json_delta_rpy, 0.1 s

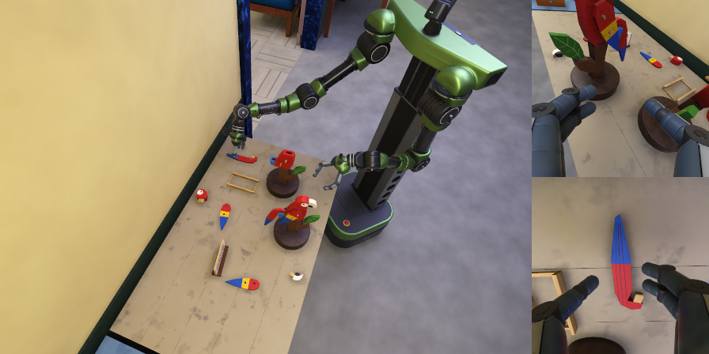R 770 -247 64, 0 0 -100, -66 -75 0, 53, tips 0 -36 145, 12 34 147, -12 34 147. L 527 171 203, 86 10 -50, 19 -97 13, 59, tips 0 39 145, 12 -38 147, -12 -38 147. Base. Camera 1112 791 1366, -26 -52 -82, -91 41 2

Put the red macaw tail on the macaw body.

{"right": {"position": {"x": 0.1, "y": -0.2, "z": -10.0}, "grip": 0.39, "thumb": {"thumb_x": 0.0, "thumb_y": -1.2, "thumb_z": 0.0}, "index": {"index_x": 0.0, "index_y": 1.3, "index_z": 0.1}, "middle": {"middle_x": 0.0, "middle_y": 1.3, "middle_z": 0.1}}}
